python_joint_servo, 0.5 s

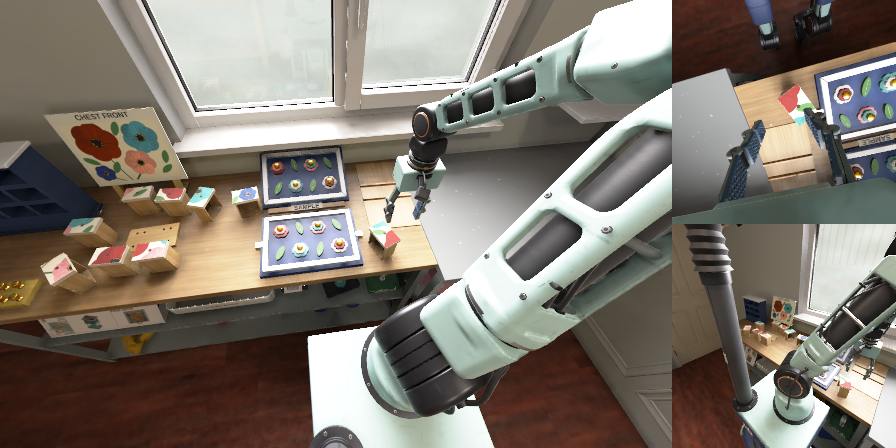R joints 72 29 63 125 -35 47 -166, 390 -118 200, 0 0 -100, -1 100 0, 70. Torso joints 373. Base. Head -8 54. Camera -8 125 740, 58 -8 -81, -14 -99 0
arm.servo_j([1.252, 0.498, 1.102, 2.177, -0.617, 0.825, -2.904])
arm.gripper.move(0.070)
torso.move(0.373)
base.move(0.000, 0.000, 0.000)
head.move(-0.136, 0.943)

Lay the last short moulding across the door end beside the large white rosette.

finish()
